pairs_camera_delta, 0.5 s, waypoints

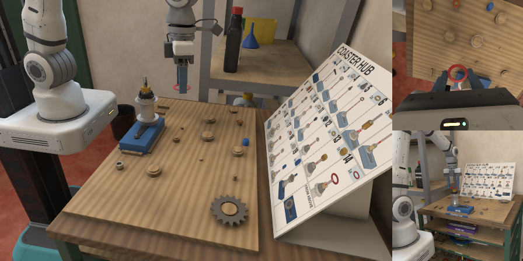R -39 -125 656, -3 85 53, 15 52 -84, 48. Camera 1241, 4 -85 -52

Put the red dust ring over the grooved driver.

position x=-81 y=-33 z=-58 rotation rx=-0.1 ry=+0.3 rz=+0.4 grip=-4
